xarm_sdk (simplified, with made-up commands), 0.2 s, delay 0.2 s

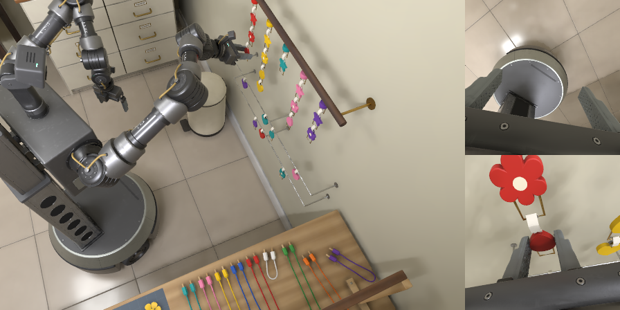R 782 -233 1007, 82 -33 -47, -38 -93 0, 33. L 330 121 746, 0 0 -100, 39 -92 0, 110. Base. Camera -25 -883 2085, 36 30 -88, 70 -71 4
right.set_servo_cartesian([781.9, -233.3, 1007.0, 179.8, -61.8, -21.9])
right.set_gripper_position(258)
left.set_servo_cartesian([330.0, 120.8, 745.5, -180.0, 0.1, 23.0])
left.set_gripper_position(850)
base.move(0.0, 0.0, 0.0)

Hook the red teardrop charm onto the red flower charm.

right.set_servo_cartesian([793.0, -237.2, 997.1, 179.7, -62.3, -21.7])
right.set_gripper_position(250)
left.set_servo_cartesian([330.0, 120.6, 745.5, -180.0, 0.1, 23.0])
